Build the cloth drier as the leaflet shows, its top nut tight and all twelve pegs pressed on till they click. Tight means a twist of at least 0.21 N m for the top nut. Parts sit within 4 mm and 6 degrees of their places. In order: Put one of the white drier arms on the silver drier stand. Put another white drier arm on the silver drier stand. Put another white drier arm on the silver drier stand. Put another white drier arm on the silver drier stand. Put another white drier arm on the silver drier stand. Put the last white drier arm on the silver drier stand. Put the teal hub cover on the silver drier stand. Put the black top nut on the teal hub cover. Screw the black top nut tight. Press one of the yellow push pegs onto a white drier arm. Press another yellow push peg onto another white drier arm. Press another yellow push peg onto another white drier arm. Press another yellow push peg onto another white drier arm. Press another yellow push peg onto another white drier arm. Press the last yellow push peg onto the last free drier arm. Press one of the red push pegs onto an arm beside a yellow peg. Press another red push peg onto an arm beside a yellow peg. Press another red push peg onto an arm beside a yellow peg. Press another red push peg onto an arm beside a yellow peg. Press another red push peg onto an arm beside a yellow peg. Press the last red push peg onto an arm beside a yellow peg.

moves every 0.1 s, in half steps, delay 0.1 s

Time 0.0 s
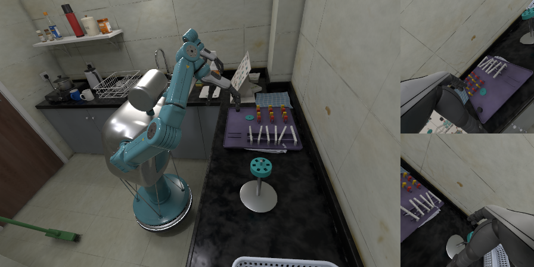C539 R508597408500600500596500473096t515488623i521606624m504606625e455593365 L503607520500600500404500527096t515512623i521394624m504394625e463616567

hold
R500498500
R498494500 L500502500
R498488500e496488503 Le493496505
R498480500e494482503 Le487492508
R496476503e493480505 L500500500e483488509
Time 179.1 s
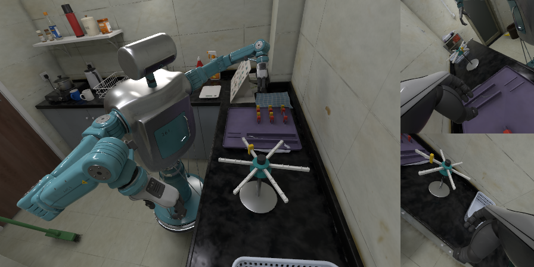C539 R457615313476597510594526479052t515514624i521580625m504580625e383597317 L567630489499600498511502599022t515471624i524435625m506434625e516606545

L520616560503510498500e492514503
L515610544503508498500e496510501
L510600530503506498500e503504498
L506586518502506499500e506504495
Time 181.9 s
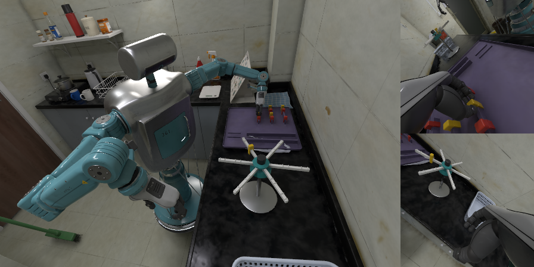C539 R457615313476597510594526479052t515514624i521580625m504580625e383597317 L573680505500600498522502598011t515468625i524442626m506442626e517609543

Li499500499
Lt500491498i500503500m500503499
Lt501493498i499504499
hold
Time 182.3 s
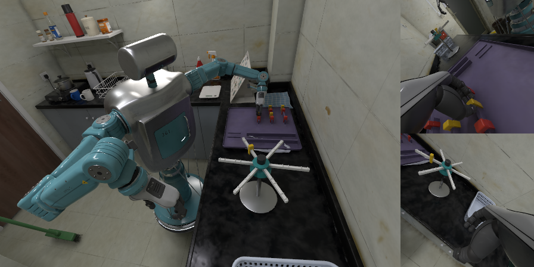C539 R457615313476597510594526479052t515514624i521580625m504580625e383597317 L573680505500600498522502598010t515466624i524440626m507441626e517609543

L500498500m499505498
L500490500
L500480500
L500468500
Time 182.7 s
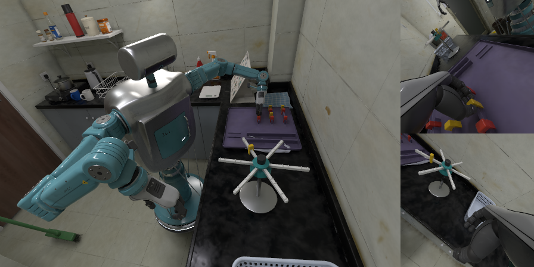C539 R457615313476597510594526479052t515514624i521580625m504580625e383597317 L573679505500600498522502598010t515466624i523441626m506441626e517609544

L500462500
L500474500
hold
hold
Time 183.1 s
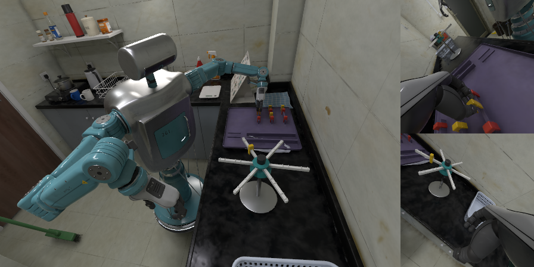C539 R457615313476597510594526479052t515514624i521580625m504580625e383597317 L573673505500600498522502598010t515466624i523441626m506442625e515609545

hold
L499470498500502500500
L499438496500504500500
L499412488500506500500t500493498i500503499m500503499e498498501
L496394481501510502500e505498496
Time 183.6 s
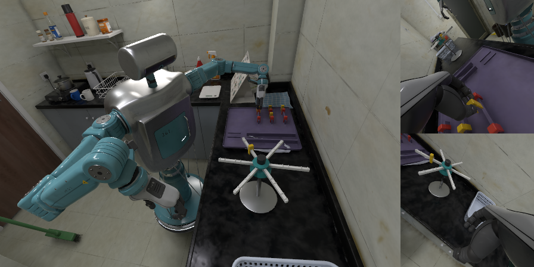C539 R457615313476597510594526479052t515514624i521580625m504580625e383597317 L573666505500600498523502597010t515466624i523441626m506442625e515609545

L494382469501512502500
L492376453501512502500
L490380437500514500500
L488388424500514500500
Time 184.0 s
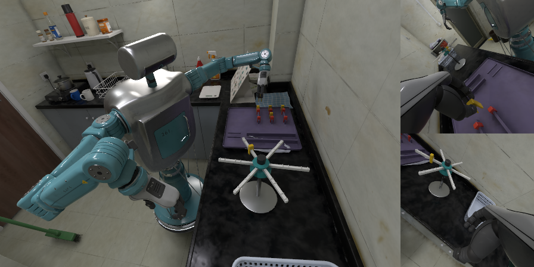C539 R457615313476597510594526479052t515514624i521580625m504580625e383597317 L572641498500600499530501595010t515466624i524441626m506441626e518606543

L484400409501514502500
L482416396501516502500
L480440383498516501500
L480460373498514501500
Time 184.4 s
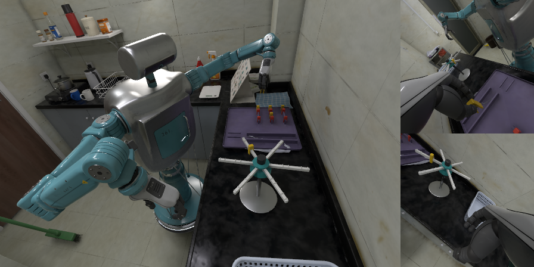C539 R457615313476597509594526479052t515514624i521580625m504580625e383597317 L568618476500600500542500591010t515466624i524441626m506441626e530596533

L478480367500516500500
L476494365500516500500e543462430
L475500364497514500500e539462426
L476502365497514500500e540462413
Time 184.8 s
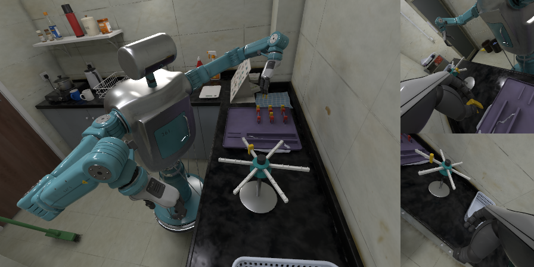C539 R457615312476597509594526479052t515514624i521580625m504580625e383596317 L564614451500600500552500586010t515466624i524441626m506441626e538590521

L478502364498516501500
L480502363500514500500
L478502364499514498500
L478502364499514498500e512480376
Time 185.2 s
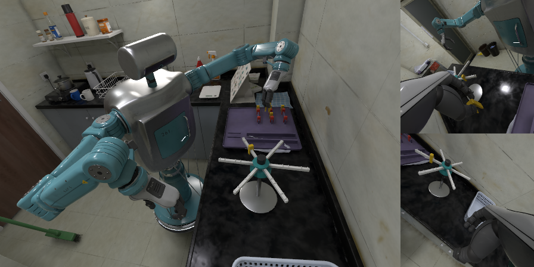C539 R457615313476597509594526479052t515514624i521580625m504580625e383596317 L558614421499600501561500579010t515466624i524441626m506441626e546583500

L479502368497514500500e502482376
L481502374497512500500e490486377
L483508388499510498500
L485518404499508498500
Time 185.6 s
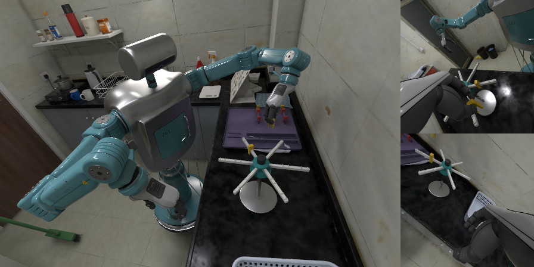C539 R457615312476597509594526479052t515514624i521580625m504580625e383597317 L553614393499600501569500573010t515466624i524441626m506441626e547579472

L490534430499506498500
L495542454499504498500
L499536476
L500528490499502498500
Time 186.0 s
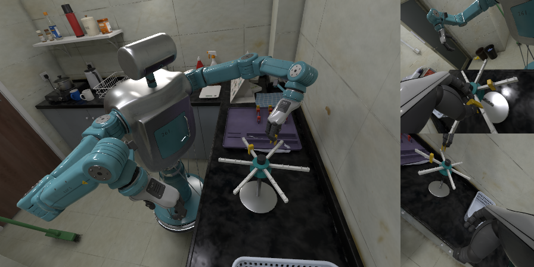C539 R457615312476597510594526479052t515514624i521580625m504580625e383597317 L551620377499600501572500569010t515466624i524441626m506441626e544582455

L500516497
hold
L500500500
hold
Lt501491498i499504499m500504498
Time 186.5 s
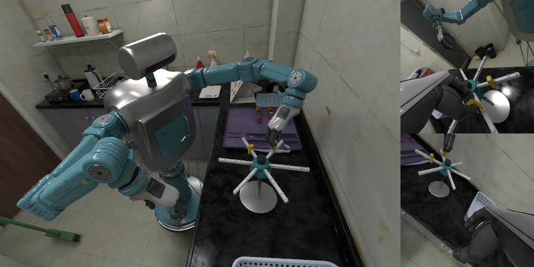C539 R457615313476597510594526479052t515514624i521580625m504580625e383596317 L551624375500600500573500568010t515466624i524441626m506441626e544584454

L500506500498504504500t501486496i499506498m500507497
L500512500498508507500t501484494i499507497m500508496
L500518500t501484494i499509497m499509496
L501520502500504500500
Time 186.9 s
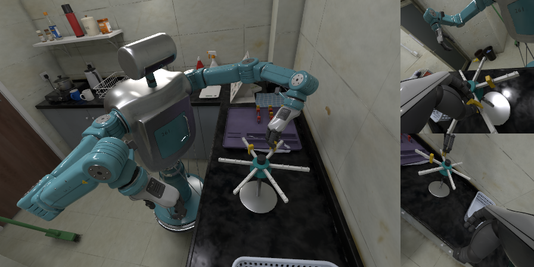C539 R457615313476597510594526479052t515514624i521580625m504580625e383596317 L550626375497600499575503566009t515465624i524441625m507441625e544586453

L501520502
L500520500
L500520500
L500520500
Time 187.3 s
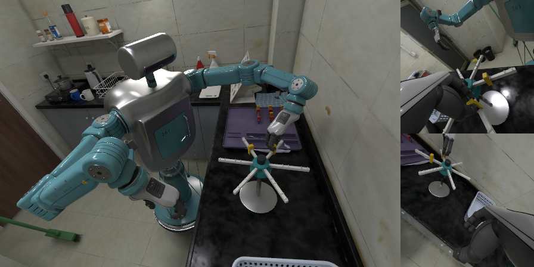C539 R457615313476597510594526479052t515514624i521580625m504580625e383596317 L550630375497600499576502565009t515466624i524442625m506442625e544588453

L500516500
L500518500
L502518499
L502516499e500500500
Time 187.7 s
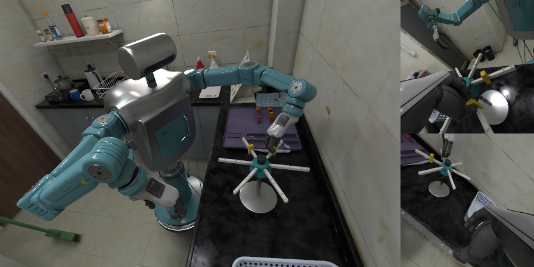C539 R457615313476597510594526479052t515514624i521580625m504580625e383596317 L550632375497600499576503565009t515466624i524442625m506442625e545589453

L500512500
hold
hold
L501506502t501492498i499504499m500504499
L501500502t500501500i500501500m500501500
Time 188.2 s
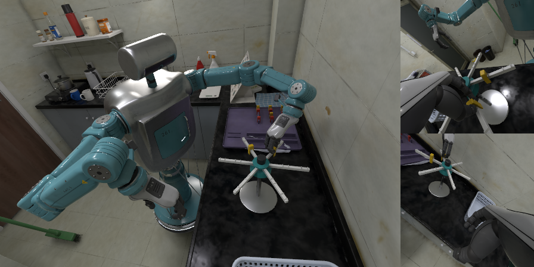C539 R457615313476597509594526479052t515514624i521580625m504580625e383597317 L550633375497600499576503565009t515466624i524442625m506442625e545589453

L502498499i500499500m500499500
L502498499t500502500i500499500m500498500
L500494500t500502500i500498500
L500490500t500502500i500497500m500497500
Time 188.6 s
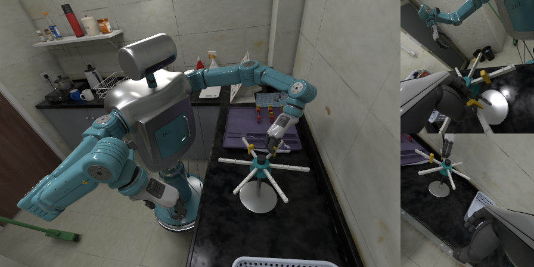C539 R457615312476597510594526479052t515514624i521580625m504580625e383597317 L551632375497600499576502565012t515468624i525440626m506440626e544589453

L500484500t500504500i500494500m500495500
L500478500t500503500
L500474500i499497500
L501470504500498500500
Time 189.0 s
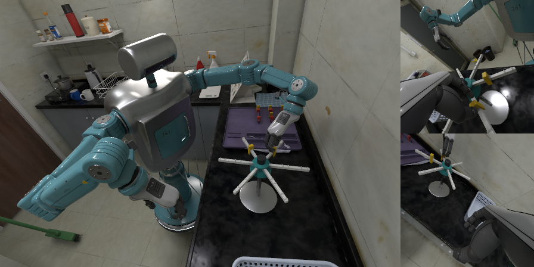C539 R457615313476597510594526479052t515514624i521580625m504580625e383597317 L551628375498600499576502565021t515472624i525435626m506435626e544587453

L510458530500496500500
L521448562500494500500
L532462596500490500500e522476596
L539484618500488500500e521488622
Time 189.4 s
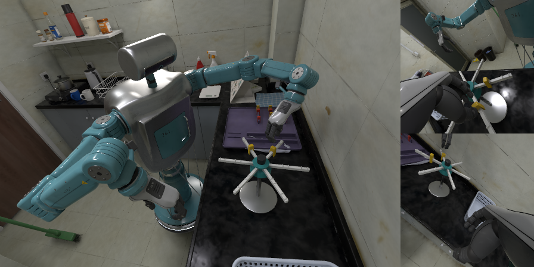C539 R457615312476597510594526479052t515514624i521580625m504580625e383597317 L553620382498600499574502567022t515472624i524434626m506435626e546584459

L542498629501486502500e515506626
L544502629501484502500e506510618
L544500629502484499500
L544498632502484499500
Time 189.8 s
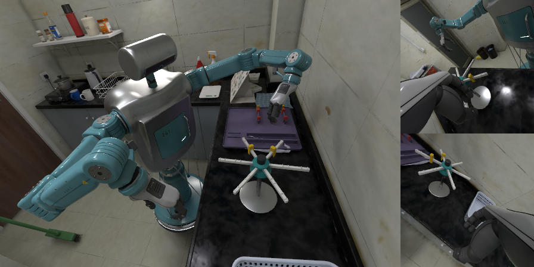C539 R457615312476597510594526479052t515514624i521580625m504580625e383597317 L562619408498600499567502575022t515472624i524434626m506435626e549583486

L544500632503484500500
L544502629501484502500
L544500629501482502500e473516578
L543502630502482499500e469514568
